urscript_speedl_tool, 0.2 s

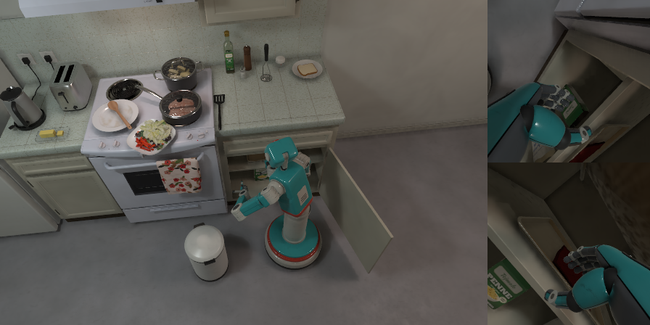R 59 1869 1429, -9 90 43, -17 -44 88, 39, tips 10 7 82, 14 56 83, 3 55 83, -8 56 80, -18 58 72. L -107 1904 1301, -9 -3 100, -1 -100 -4, 37, tips 10 -8 82, 14 -54 83, 2 -55 82, -8 -55 80, -18 -56 72. Camera 2346, -4 79 61, 100 5 0

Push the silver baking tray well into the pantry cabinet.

speedl(in_tool([-0.002, -0.080, -0.065, 0.00, 0.00, 0.00]), a=5) # right
rq_move(91) # right
set_thumb([0.000, 0.000, 0.000]) # right
set_index([0.000, 0.000, 0.000]) # right
set_middle([0.000, 0.000, 0.000]) # right
set_ring([0.000, 0.000, 0.000]) # right
set_little([0.000, 0.000, 0.000]) # right
speedl(in_tool([0.000, 0.000, 0.000, 0.00, 0.00, 0.00]), a=5) # left
rq_move(106) # left
set_thumb([0.000, 0.000, 0.000]) # left
set_index([0.000, 0.000, 0.000]) # left
set_middle([0.000, 0.000, 0.000]) # left
set_ring([0.000, 0.000, 0.000]) # left
set_little([0.000, 0.000, 0.000]) # left
